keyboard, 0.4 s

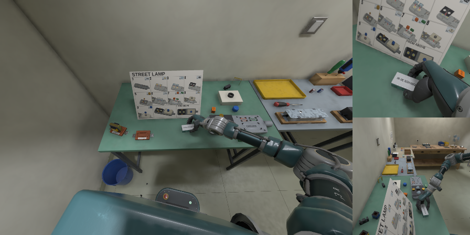R 86 635 371, -42 91 -4, -13 -1 99, 38, tips 15 19 125, 24 72 126, 6 73 125, -10 40 66, -21 39 59. Base. Camera 1511, 0 82 57, 100 0 0

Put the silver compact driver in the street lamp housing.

> x18 thumb 2 20 -5 index -1 -7 -3 middle 0 -10 -3 ring 0 0 -5 little 0 0 -3
